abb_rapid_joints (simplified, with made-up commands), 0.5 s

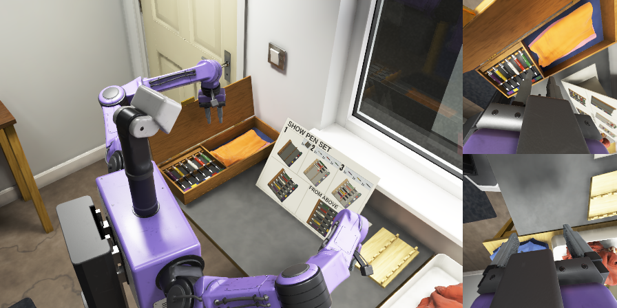R joints 142 40 30 105 -35 -77 -45, 496 -256 170, 0 0 -100, 97 23 0, 92. L joints 153 82 37 98 -42 -116 114, 461 480 229, 7 -3 -100, 89 -46 8, 32. Torso joints 725. Base. Camera -117 -810 1309, 34 67 -66, 89 -45 0
T_ROB_R: MoveAbsJ [141.6,40.0,30.4,105.1,-34.6,-76.6,-44.6], v10, fine, tool0;
T_ROB_R: g_MoveTo 92.3;
T_ROB_L: MoveAbsJ [153.3,82.1,36.9,97.7,-42.1,-115.6,113.9], v10, fine, tool0;
T_ROB_L: g_MoveTo 32.3;
Set_torso [725.1];
Set_base [0.0,0.0,0.0];

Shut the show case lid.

T_ROB_R: MoveAbsJ [141.7,39.9,30.4,105.2,-34.5,-76.6,-44.5], v10, fine, tool0;
T_ROB_L: MoveAbsJ [158.5,82.8,44.6,88.8,-23.2,-152.5,84.6], v300, fine, tool0;
